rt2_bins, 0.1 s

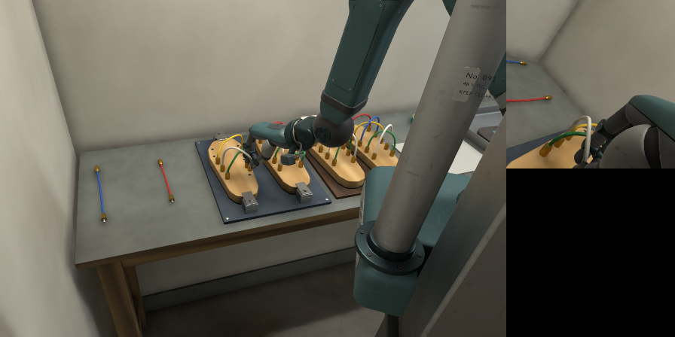R 252 440 87, 7 31 -95, 51 81 30, 0, tips 16 40 125, 21 54 125, 4 50 122. Base. Camera -436 279 612, 77 18 -61, 27 -96 6

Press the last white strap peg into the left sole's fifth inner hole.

0 128 128 128 129 131 126 255 128 128 128 128 128 128 128 128 128 128 128 128
